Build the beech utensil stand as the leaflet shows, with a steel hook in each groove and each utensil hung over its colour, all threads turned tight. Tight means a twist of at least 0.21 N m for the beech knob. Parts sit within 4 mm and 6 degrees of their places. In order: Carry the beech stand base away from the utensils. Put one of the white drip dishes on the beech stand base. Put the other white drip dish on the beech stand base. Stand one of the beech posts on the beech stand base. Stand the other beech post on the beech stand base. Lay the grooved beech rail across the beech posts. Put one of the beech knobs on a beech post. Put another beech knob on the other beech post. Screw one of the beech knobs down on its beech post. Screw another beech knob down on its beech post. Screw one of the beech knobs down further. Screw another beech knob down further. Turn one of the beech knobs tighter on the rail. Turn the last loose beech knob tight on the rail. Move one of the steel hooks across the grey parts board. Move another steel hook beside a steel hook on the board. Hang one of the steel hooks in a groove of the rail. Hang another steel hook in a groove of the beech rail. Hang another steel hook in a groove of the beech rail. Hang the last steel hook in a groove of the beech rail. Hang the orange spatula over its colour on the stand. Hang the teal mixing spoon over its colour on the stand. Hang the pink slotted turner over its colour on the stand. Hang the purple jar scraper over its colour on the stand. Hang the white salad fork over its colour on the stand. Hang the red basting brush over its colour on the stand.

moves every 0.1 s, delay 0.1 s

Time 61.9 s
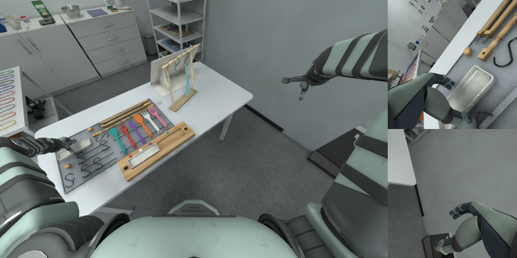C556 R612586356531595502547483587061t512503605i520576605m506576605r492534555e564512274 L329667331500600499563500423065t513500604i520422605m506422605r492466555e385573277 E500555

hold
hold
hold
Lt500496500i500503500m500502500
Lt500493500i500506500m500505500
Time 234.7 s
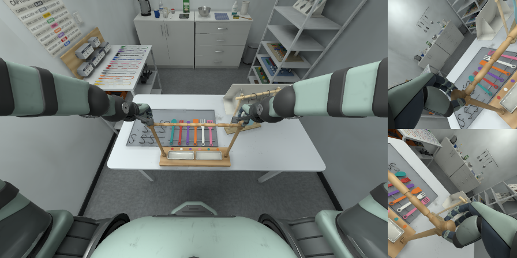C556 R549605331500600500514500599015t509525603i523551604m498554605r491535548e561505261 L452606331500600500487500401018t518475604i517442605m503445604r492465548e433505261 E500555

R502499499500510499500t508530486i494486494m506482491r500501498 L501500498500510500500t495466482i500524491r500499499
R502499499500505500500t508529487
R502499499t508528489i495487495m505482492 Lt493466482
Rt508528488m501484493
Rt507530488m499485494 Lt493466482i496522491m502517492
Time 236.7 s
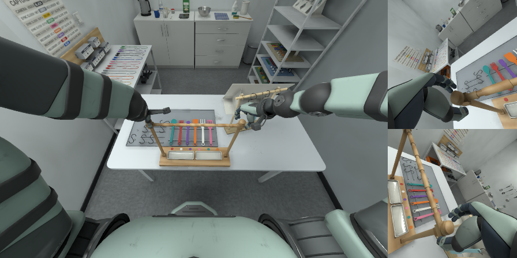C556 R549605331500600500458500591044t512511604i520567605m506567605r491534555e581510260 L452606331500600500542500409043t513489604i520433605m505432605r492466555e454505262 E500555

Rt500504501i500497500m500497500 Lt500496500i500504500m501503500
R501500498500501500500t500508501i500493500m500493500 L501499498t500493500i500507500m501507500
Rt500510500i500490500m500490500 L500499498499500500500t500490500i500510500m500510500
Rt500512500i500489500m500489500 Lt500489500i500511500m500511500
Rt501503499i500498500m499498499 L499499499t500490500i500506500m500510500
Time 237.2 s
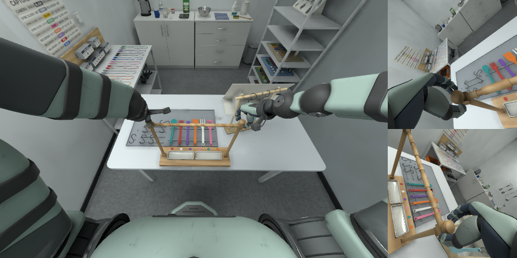C556 R549605331500600500459500591026t512520605i520558605m506558606r491534555e581510259 L452606331500600499542499409025t513480604i520442606m505442605r492466556e453505262 E500555

Rt502515496i499494498m499494497r500500499 L499499499t500497500i500506500m500502500
Rt503528489i499489496m499488494r500500497 Lt501488496i499507497m500506497r500500499
Rt505537482i498483494m499482492 Lt502474489i498514495m499513494r500500497
R499499499500503500500t504534483 L500500499500503500500t504463481i497520492m499519491
R499498499500507500500t504535482i498482493m500481492r500500498 L499499498501507500500t504465482m499518491
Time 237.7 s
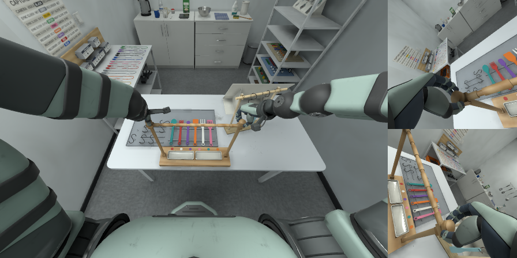C556 R549605330500600500460500592019t512524604i520555604m504557604r491534552e580510259 L452606331500600499541499409020t513476604i521444605m505443605r492466553e453505262 E500555

R499498499500511500500r500500498 L499499498501511500500t504465483i496521492m499520491r500500498
R499498499500514500500t505534483r500500498 L498499498500514500500r500500498
R499499499500516499500i496483494r500500498 L499499498500516500500t502472488i497518494m499517493r500500498
R499499499500516499500 L499500498500516500500t500474489i499518494m500515494r500500498
R499499499501516500500t508535482r500501498 L499500498500516500500t499471487i499519493m501515493r500500498
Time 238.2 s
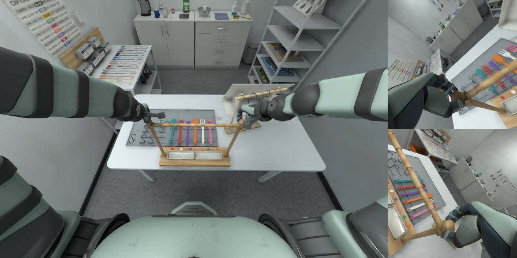C556 R549605331500600500484500599019t508524604i520554604m507557605r491534550e573507260 L452606331500600500517500401018t517476604i520444606m503445605r492466551e445504261 E500555

R500499499501516500500 L499500498500516500500t498468485i497520492m501517492r500500498
R501499499500516499500t512535482m497480491r500501498 L500499498500516500500t497466482i497522491m501518491r500499498
R502499500499514499500 L500500498500514500500t495466482
R502499500500510500500t516535482m498479490r500501499 L500500498500510500500t493466482
Lt491467483r500499499
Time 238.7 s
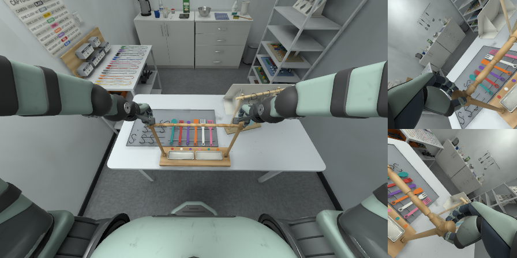C556 R549605331500600500508500600018t505525603i520553604m505557605r491535547e564505261 L452606331500600500492500400017t522474603i520443606m504446605r492465548e436505261 E500555

hold
Rt516536481 Lt490467483
Lt489467483r500499499
R500498499t517536481i497486494
R500498499500499500500t509520494i498492498m496488496 L501500498500499499500t494483494i499512497m500509496
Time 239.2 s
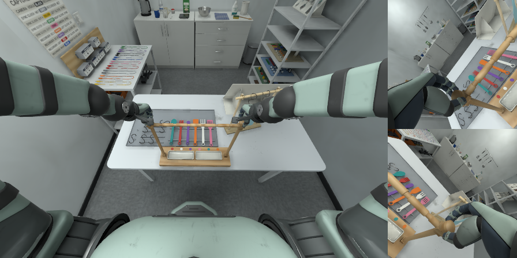C556 R549605331500600500509500600019t508523604i521554605m510556605r491536547e564505261 L452606331500600500492500400017t521474603i520444606m504445605r492464547e435505261 E500555

R499499499500495500500t499500500i500499500m500500501 L501500499500496499500t501500500i500500501m500501500r500501501
R499499499500492500500i500499500m500501500 L501500499500493500500t501500500i500499500m500500499
R500499499500492500500t499500499i500500499 L501499499500492500500t501501500m500499500
R500499499500493500500t500501499m501501499 L501499499501493500500i499499499
R500499498500494500500t500500499i500501499m501501499 L501499499501494500500t500500499m500499500
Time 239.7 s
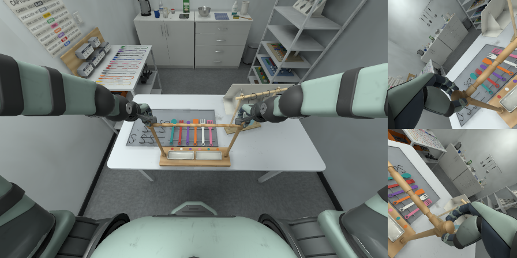C556 R549605331500600500497500600024t507520604i521555605m510558605r491536547e568506260 L452606331500600500503500400022t522477604i521442606m504443606r492465548e439504261 E500555

R500499498500496500500t500497500i500505500m501505500 L500499498500496500500t500504500i499495500m500496500
Rt503492500i500509501m499507500r500499504 Lt495510500i500492499m501491499r500501503
Rt505489501i500512501m497510501r500498505 L500498499t493512501i500490500m501487499r500501505
R499497499t505490501i500511501m498509501r500498506 L499497499t493511501i500492500r500502505
R499493499t503495500i499506500m497506500r500499505 L499493499i500496500m501495500r500501505
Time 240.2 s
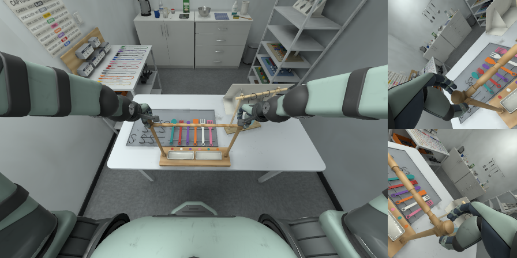C556 R549605331500600500494500600044t511511604i521567605m509568605r491534552e569506260 L452605331500600500507500400044t516488604i520432605m505431605r492466552e440504260 E500555

R499487499t502498500m497502500 L500487499t497503500r500500503
R500481498 L500481499
R500476498m498499500e509497486 L500476498e485497486
R500479499e514501490 L500479498r500500501e475500491
R500488499e510502496 L499488499e482502497
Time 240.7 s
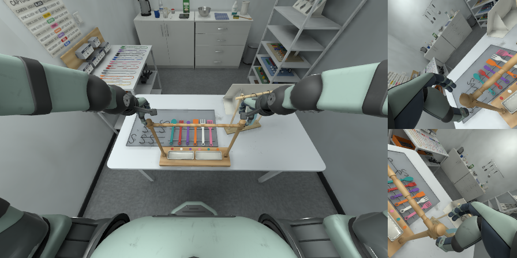C556 R549595331500600501494499600048t513509604i520569605m505570605r491534555e572505254 L452596331500600500507500400047t513491604i520431605m506430605r492466555e435502254 E500555

hold
hold
hold
hold
R500499498500500500500
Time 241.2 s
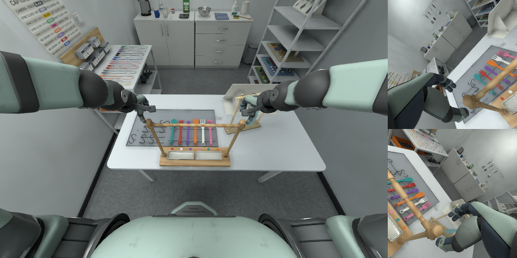C556 R549595331500600500494500600048t513509604i520569605m505570605r491534555e573505253 L452595331500600500507500400047t513491604i520431605m506430605r492466556e433503254 E500555

R500499497 L501499497
hold
hold
hold
R505499501500501499500 L500496500500502500500t500496500i500504500m500503500e490502501
R512498504501503498500 L500491500500504500500t500495500i500505500m500505500e480504501
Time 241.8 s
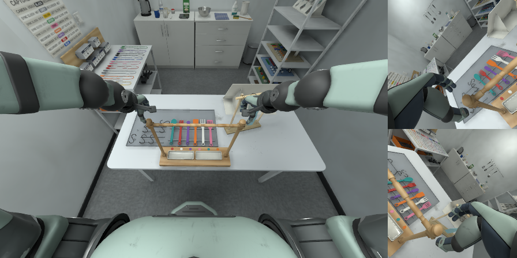C556 R549595331500600500494500600048t513509604i520569605m505570605r491534555e573505253 L452595330500600500506500400047t513491604i520431605m506430605r492466556e432503254 E500555

R522496508501506497500 L499489500500505500500i500505500e477505500
R532494512502509496500 L498490501500504500500t500496500i500505500m500505500e481505500
R540494515502511494500 L499494500t500496500i500505500m500505500
R545494518503512493500 L501498499500501500500t500496500i500505500m500505500
R548493519503513493500 L501499499t499496500i500505500m500505500
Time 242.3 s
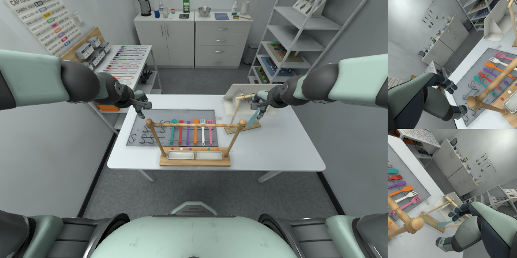C556 R565592337508600502509497600048t513509604i520569605m505570605r491534555e574505255 L452591331500600500500500400033t513484604i520438605m506438605r492466556e425504253 E500555

R547493518503513493500 Lt499496500i500505500m500505500
R546493518503513493500 Lt500496500i500505500m500505500
R546493518503512493500 Lt500496500i500505500m500505500
R546492518503513493500 Lt500496500i500505500m500505500
R545493518503512494500 Lt500495500i500505500m500505500
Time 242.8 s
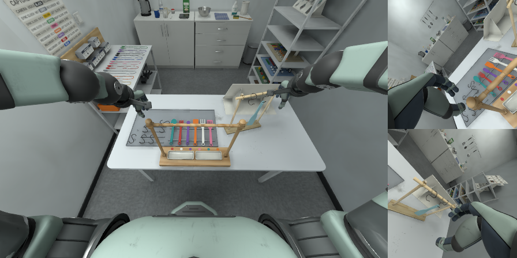C556 R591589347521598503531490595048t513509604i520569605m505570605r491534555e573508262 L452591331500600500500500400021t513479605i520446605m505445605r492466556e424504253 E500555

R542494517503511494500 Lt500495500i500505500m500505500
R537495514502510494500 Lt500495500i500505500m500505500
R526495510502508495500 Lt500495500i500505500m500505500
R515496505501505497500 Lt500495500i500505500m500505500
R507498501 Lt500495500i500505500m500505500
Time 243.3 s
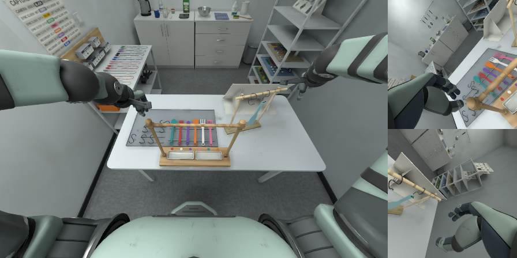C556 R610586355530595502546483587048t513509604i520569605m505570605r491534555e572512270 L452591331500600499500499400007t513472605i520453605m506452605r492466556e424504253 E500555

Lt500495500i500505500m500505500
R500499499501500500500 Lt500495500
R499499499 Lt500495500
Lt500497499i499503499m500502499
Lt500492497i499504498m499504498r500500498
